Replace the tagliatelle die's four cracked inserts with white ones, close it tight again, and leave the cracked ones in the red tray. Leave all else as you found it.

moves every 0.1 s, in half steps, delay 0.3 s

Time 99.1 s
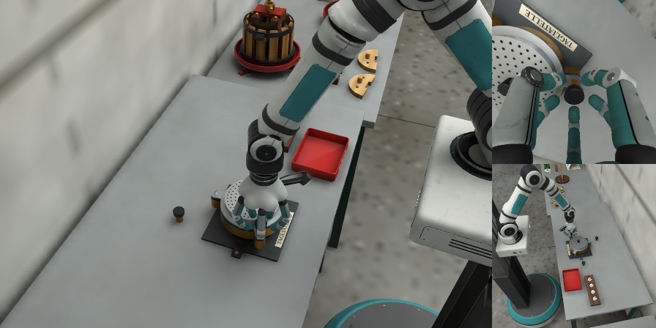C543 R514721435500600500424500435046t500469647i529490646m518525647r482525646l471491646e569573435

R503498501500604500500t500508500i493502500m495494500r503495501l506502501
R503498501498604501500t500508500i490503500m494491500r506492500l509503500
R503498501499604503500i495502500m497495500r503495500l506502500
R502498504500584500500t500505500i495502500m497495500r504495500l506502500
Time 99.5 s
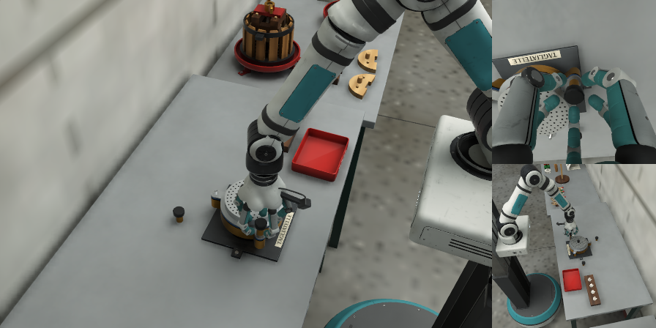C543 R514721435500600500400500506043t500472647i528491647m517524647r482525647l472491647e569573435

R503498501500542500500t500504499i496502498m497496498r503496498l505501498
R503498501500492500500t500511494i485505492m489486491r509487492l515505492
R503498501500440500500t500514491i481507488m487483487r511484488l519506488
R501498502500408500500t500513493i483505490m488484489r511487490l516505490
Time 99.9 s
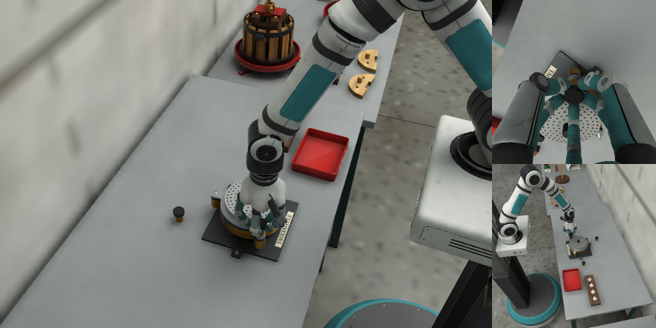C543 R514721435500600500425500566028t500478647i521493647m513518648r487518647l479494647e569573435

R503496501500398500500t500514492i481505489m488482487r513486489l518506488
R503494501500396500500t500517490i477507485m486479484r515483486l522508485
R503496501500396500500t500519489i474507483m484476482r517480484l525509483
R503494501500396500500t500519488m484476481r517480483
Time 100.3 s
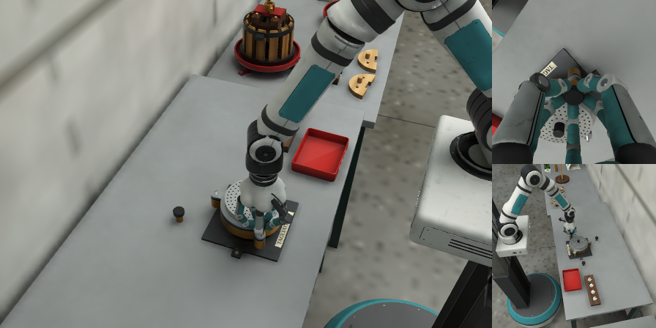C543 R514722435500600500403500525024t500480646i519494646m511517646r487516645l481493646e569573435

R504494503500396500500
R504494503498396501500l525509483
R503494501498396501500
R503494501500396500500
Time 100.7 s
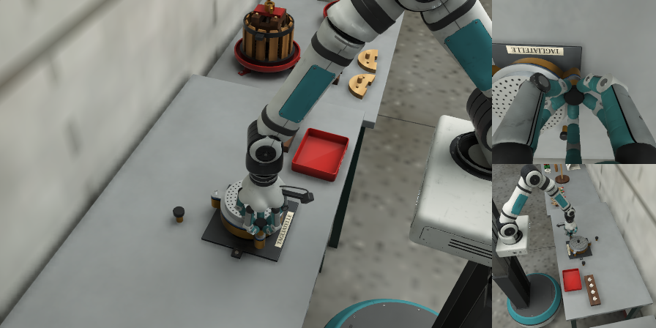C543 R514722435500600500413500450024t500480646i519494645m511516646r487516645l481494645e569573435

R503494501501396502500
R503494501500396500500
R503494501500396500500t500519489r518481484l525510483
R503494501500396500500
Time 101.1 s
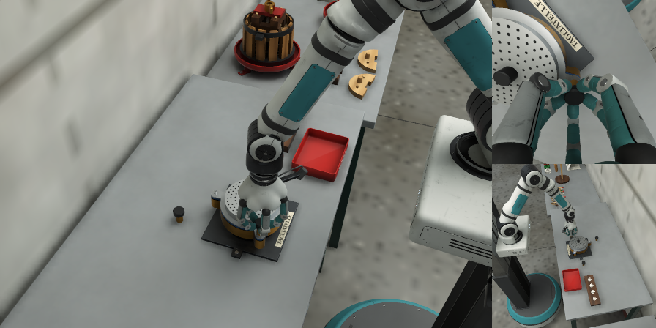C543 R514722435500600500473500404024t500481645i519494645m511517646r487516645l481494645e569573436

R503494501500394500500
R503492501500392500500
R503494501500392500500
R503496501500394500500
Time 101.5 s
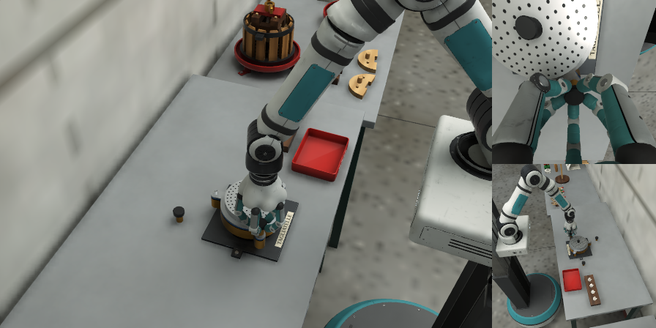C543 R514721435500600500548500412024t500481645i519494645m512516646r488516645l481494645e569573436

R503496501498424501500
R504496503498468501500
R504498503
Rt500515491i478505487m487479485r515485488l520508488
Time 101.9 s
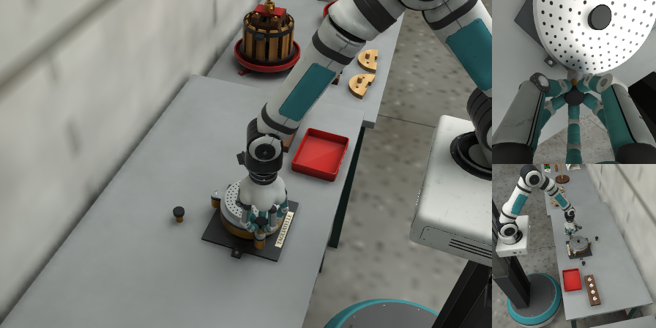C543 R514721435501600500596499470024t500481645i519494645m512516646r488516645l481494645e569572435

R503498501t500513493i482504490m489481488r513488490l516507490
R503484501500502500500
R503466501500506500500
R504450498501524502500i481505489m487482487l516506491
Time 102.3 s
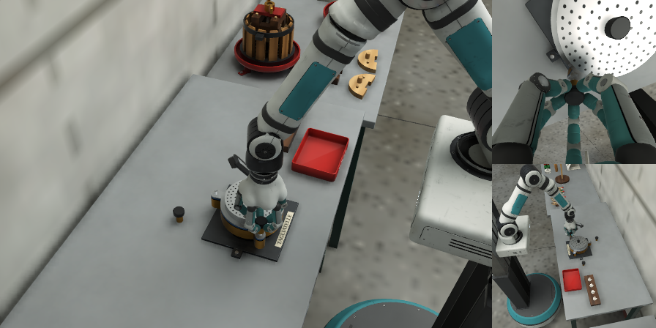C543 R514720435500600500597499477024t500480646i519494645m512516646r488516645l481495645e569572436

R504438495500544500500i480506488m486481486r512486490l517506490
R512446476500562500500t500516491i478507486m485479484r513484488l520506488
R523464450500574500500t500518490i475508484m483477482r515482486l522507486
R530482432500580500500t500519488i473508482m482476479r516480484l524508484
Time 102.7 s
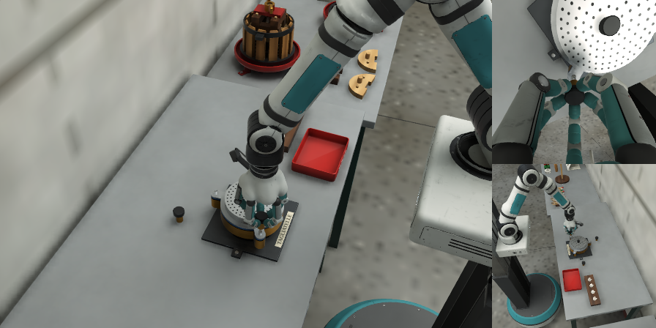C543 R514713435500600500594500465024t500480646i519493646m513516646r489517645l481495645e576567435

R532494427500584500500
R531512430499586498500m482476480l524507485
R528534438499588498500
R525556449498590501500
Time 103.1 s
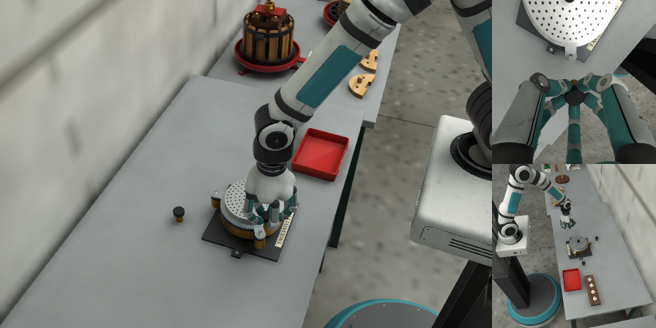C543 R519706424500600500561500421024t500481645i519493645m513516646r489516645l481495645e582563430

R519572463498592501500
R512580476500594500500
R508584485500594500500
R507580492498580501500
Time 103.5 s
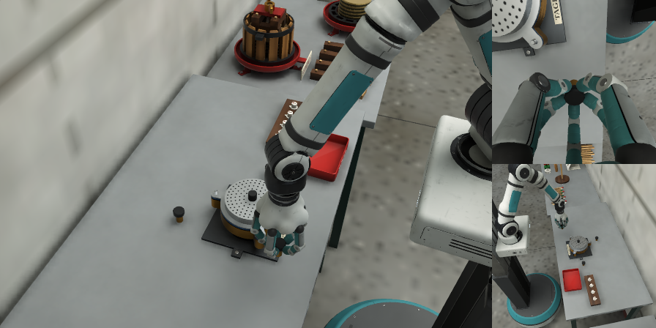C543 R524716411500600500500500400024t500481645i519493645m512516646r488516645l481495645e576568423

R505568497498554501500
R504550500500528500500t500511494i485505491m490486490r510489492l514504492
R503532501501512502500t500501499i498501499m499498499r501499499l501500499
R503518501t500499500i501500500m500501500r500501500l499500500
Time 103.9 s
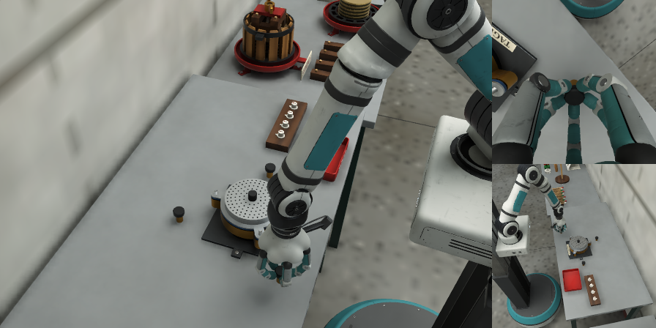C543 R525734408500600500442500418024t500481645i519493645m512516646r488516645l481495645e564579419

hold
Rt500499500m500500499r500500499
Ri500500499r500500499l499500500
Rt500496500i503498500m502503500r498503500l496499500
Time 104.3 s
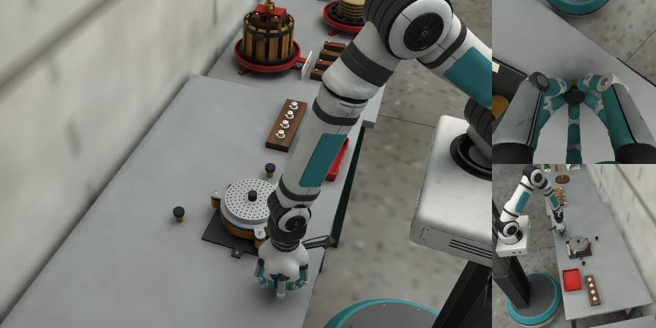C543 R525740408500600501435500424028t500479646i521493646m513518647r487518646l480494646e561583417

Rt500492500i509497500m506508500r494508501l491497500
R501484502t500492500i509497500m506508500r494508501l491496500
R501466502t500499501i501500501m500501500r499501501l499499501
R502440504500506500500t500501500i499501500r501499500l501500500
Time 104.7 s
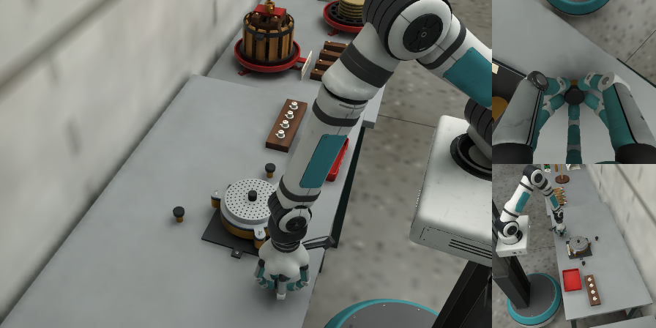C543 R525740408500600500435500424032t500476646i522492646m515519646r486519645l478493646e561583417

R502416508500514500500t500509497i488504496m492489495r508489495l512504496
R497404524500520500500t500501500i499501500m499500500r501499500l501500500
R489402544500524500500t500501501i499501501m499499501r501499501l501500501
R480420569499526498500t500505498i492503497m495493497r505494497l508502497
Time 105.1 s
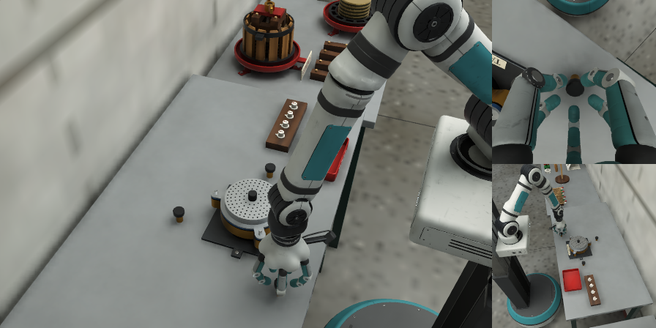C543 R525731408500600500433500426040t500472646i527491646m516522646r483523646l474492646e569574420

R473446591499528498500t500499501i502499501m501502501r499502501l498499501
R468474607500528500500t500501500i498500500m499499500r501499500l501501500
R467490614500526500500t500497502i504498503m503504503r497504503l495499503
R467500614500526500500
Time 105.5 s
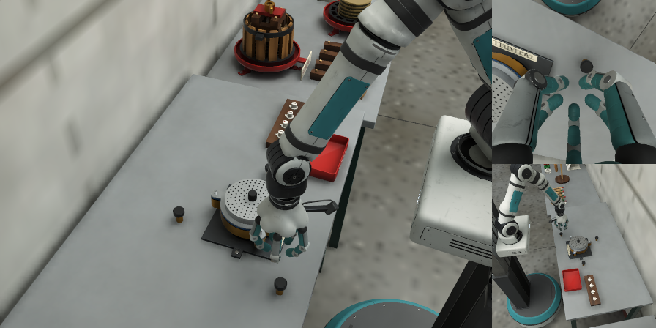C543 R522713419500600500421500439027t500478645i520494644m512517644r488517644l480493644e579566430

R469504613503528501500i502500501r499501501
R472512602503524501500
R477522586503520501500
R485534558500516500500
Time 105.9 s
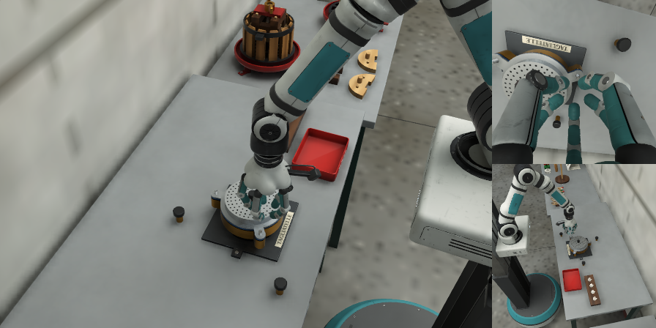C543 R514711443500600499410500457033t500475647i523492647m514520647r486520647l476493647e575568441

R494544528500510500500t500501500i499500500m499499500r500499500l501500500
R502542508t500504500i495501500m497496500r502496500l505501500
R503534501t500508500i492502500r505494500l508502500
R502518499t500505500i494502500m497495500r503496500l506502500
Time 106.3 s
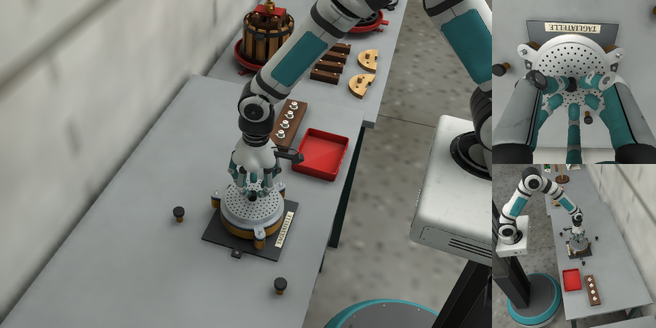C543 R509717459500600499405500470034t500475647i524492647m514520647r486520647l476492647e569574448

R503506501501500502500t500505500i494502500m497495500r504496500l506502500
Rt500505500i495502500m497495500r503496500l505502500
R503498501t500505497i491503495m495494495r505493495l508503495
Rt500511493i482506488m490486489r510486489l516505489
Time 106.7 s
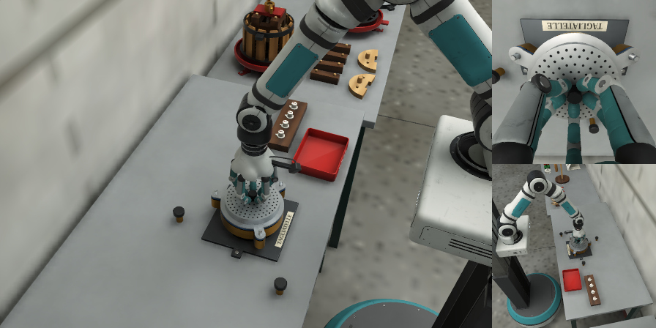C543 R509723460500600500405500470022t500482647i518494647m511516647r489515647l482494647e566576448

R503490501t500514490i478507484m487482485r513482485l521507485
R503474501t500516490i475508483m486480484r515480484l523508484
R503462501t500519488i472509479m483477480r517477480l527509480
R503452501t500521486i469510475m482475477r519475477l530510476
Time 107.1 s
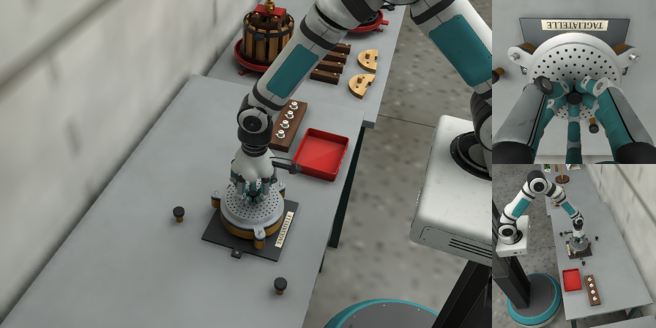C543 R509724460500600500405500470017t500484646i516495647m510513646r490513646l485495646e566576448

R501442502i468510474m481474476r519475476
R498434505
R484440522
R464452544
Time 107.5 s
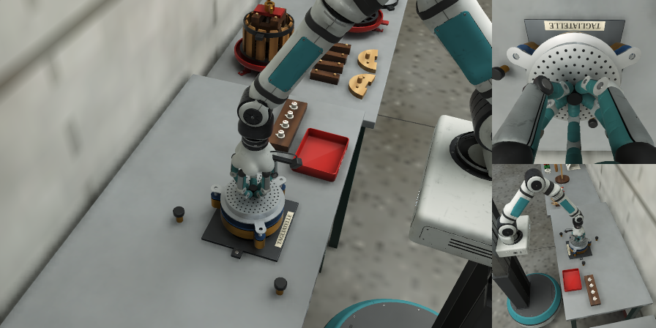C543 R509716460500600500404500470016t500485645i515495646m510513646r491513645l486495646e571571447

R446470564
R435482579
R433490583
R433494583
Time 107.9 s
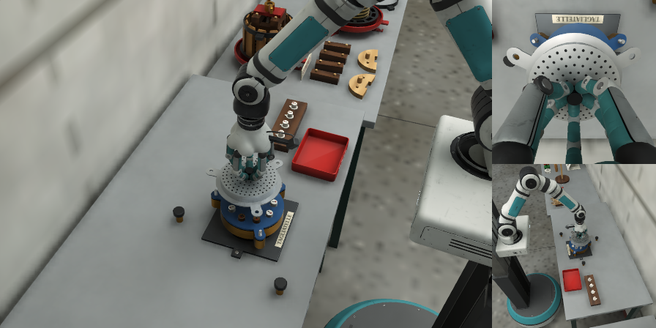C543 R504705466500600500405500470015t500485645i515495646m510513646r491513645l486495645e573571449

R433496583
R431496583
R430498582
R432502581
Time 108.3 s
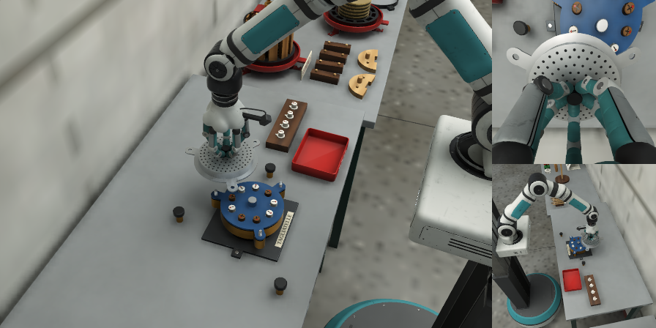C543 R489704483500600500405500470015t500485645i515495646m510513646r491513645l486495645e564581458

R444514570
R458528553
R477550530
R492572511r520476477
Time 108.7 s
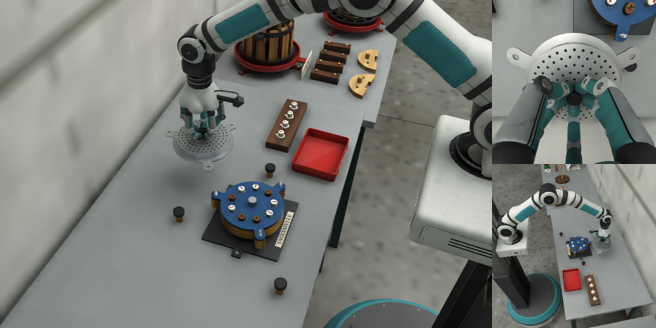C543 R474706501501600500404500470015t500485645i515495646m510513646r491513645l486495645e555597466

R500588500
R502596499
R502586499
R503572501t500519488i470508478m482477480r518478480l527509480
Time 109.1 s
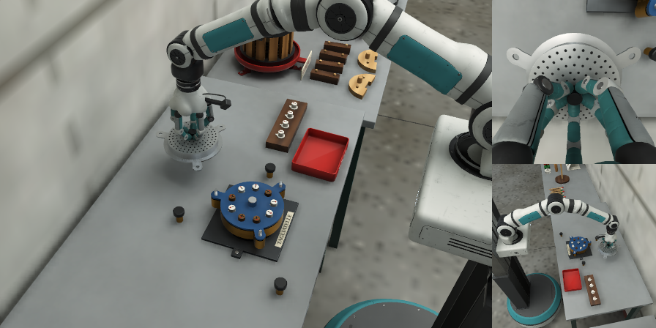C543 R469720506500600500405500470015t500485645i515495646m510513646r491513645l486495645e550610470

R503548501t500509495i485504491m491489492r509489492l513504492
R504530500t500499500i500501500m500499500r500499500l501500500
R502510499i501500500m500501500r500501500l499500500
hold
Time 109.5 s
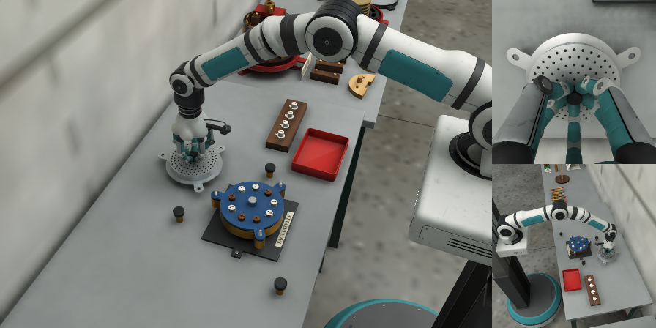C543 R469738506500600500405500470016t500485645i515495646m510513646r491513645l486495645e547621471

R504502498t500500499i500500499m500500499r500500499l500500499
Rt500499499i501500499m501501499r499501499l499500499
Rt500494500i506498500m503505500r497505500l494498500
Rt500492501i508497500m504506500r496506500l492497500
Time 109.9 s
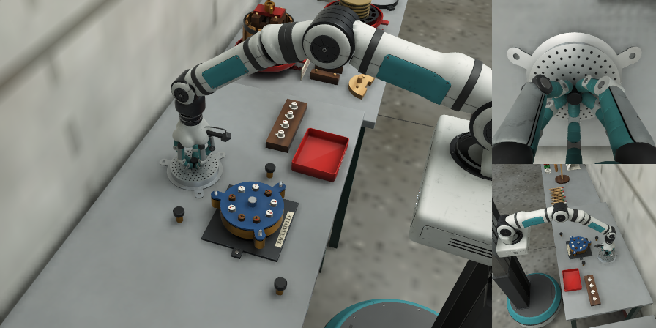C543 R469741506500600500404500470020t500483646i518495647m511515646r490515646l484495646e547622471

Ri508497500r496505501l493498501
R503492501t500497501i507497501m501502501r498502501l496499501
R503476501i503499501l499500501
R504452500i499500500
